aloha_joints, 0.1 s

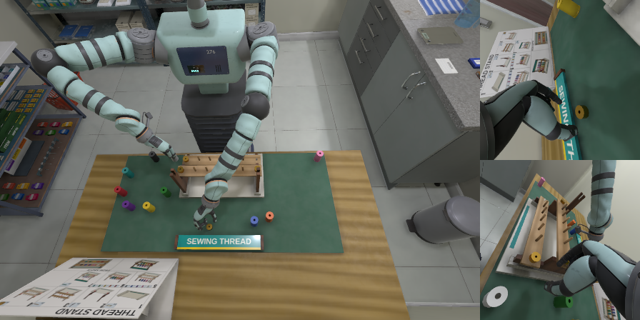R joints 96 76 -110 127 83 -27 22, 389 -160 154, 0 0 -100, 49 87 0, 20, tips 13 17 105, 13 62 105, 5 36 62. L joints 93 14 -124 49 99 -14 5, 650 5 58, 37 21 -91, -50 86 0, 31, tips 13 -10 104, 12 -69 105, 5 -37 63. Torso joints 328. Base. Camera 830 178 913, -48 -5 -88, -1 100 -5
[1.621, 0.245, -2.157, 0.848, 1.731, -0.248, 0.081, 0.38, 0.013, -0.010, 0.104, 0.012, -0.069, 0.105, 0.005, -0.037, 0.063, 1.669, 1.329, -1.914, 2.220, 1.456, -0.463, 0.378, 0.25, 0.013, 0.017, 0.105, 0.013, 0.062, 0.105, 0.005, 0.036, 0.062, 0.328, 0.000, 0.000, 0.000]

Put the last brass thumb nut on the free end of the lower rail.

[1.549, 0.212, -2.106, 0.763, 1.750, -0.262, -0.002, 0.17, 0.013, -0.022, 0.104, 0.012, -0.057, 0.105, 0.005, -0.037, 0.063, 1.669, 1.329, -1.914, 2.219, 1.457, -0.463, 0.378, 0.26, 0.013, 0.017, 0.105, 0.013, 0.062, 0.105, 0.005, 0.036, 0.062, 0.328, 0.000, 0.000, 0.000]
